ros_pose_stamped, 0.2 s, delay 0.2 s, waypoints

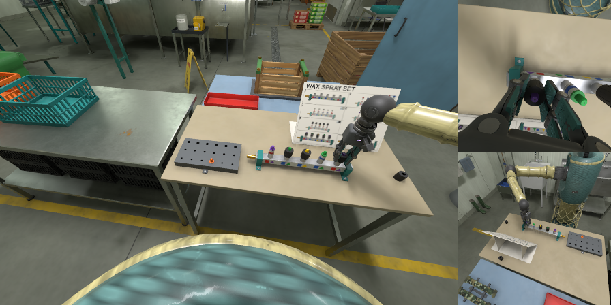R 665 -385 73, 0 0 -100, 21 98 0, 31. Base. Camera 128 11 618, 66 10 -74, 15 -99 0
pose: {position: {x: 0.6647, y: -0.3851, z: 0.0728}, orientation: {x: 0.103, y: 0.995, z: -0.001, w: 0.001}}
gripper: {position: 0.0308}
base: {forward: 0.0000, left: 0.0000, turn_left: 0.000}

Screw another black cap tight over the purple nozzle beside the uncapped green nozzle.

pose: {position: {x: 0.6647, y: -0.3857, z: 0.0721}, orientation: {x: 0.487, y: 0.873, z: 0.004, w: -0.003}}
gripper: {position: 0.0198}
base: {forward: 0.0001, left: 0.0000, turn_left: 0.000}
